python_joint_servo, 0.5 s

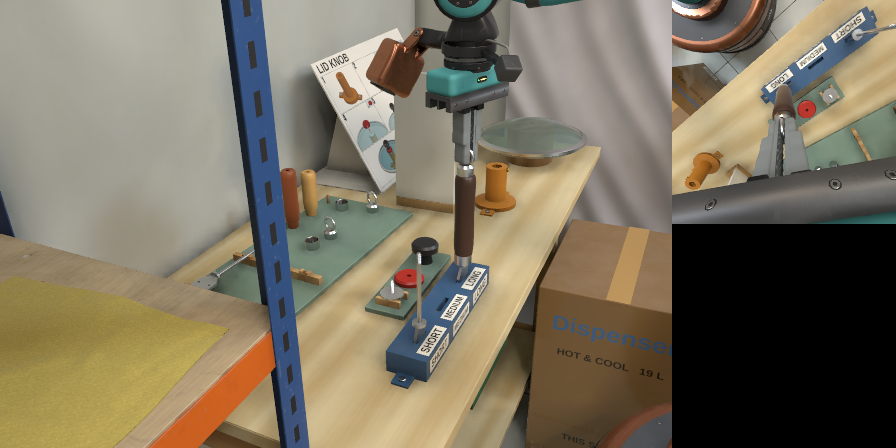R joints -24 -14 112 0 82 32, 469 185 230, 0 0 -100, 14 99 0, 5. Camera -19 897 545, 66 -61 -44, -70 -71 -6
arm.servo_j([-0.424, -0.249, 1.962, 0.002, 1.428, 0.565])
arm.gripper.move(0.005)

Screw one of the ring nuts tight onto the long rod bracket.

arm.servo_j([-0.424, -0.250, 1.963, 0.002, 1.426, 1.574])
